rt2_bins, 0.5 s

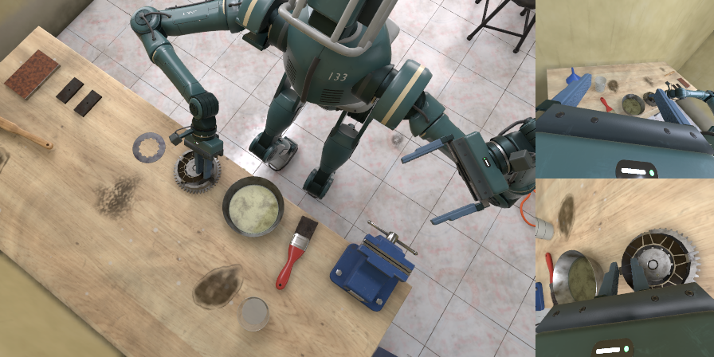R 470 -129 71, 56 27 -78, 0 -94 -33, 22. L 321 338 469, 80 -53 -29, -53 -84 6, 110. Camera 621 208 1130, -22 -16 -96, -58 81 0

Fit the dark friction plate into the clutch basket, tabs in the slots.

0 127 129 119 128 128 128 255 128 128 128 128 128 128 0
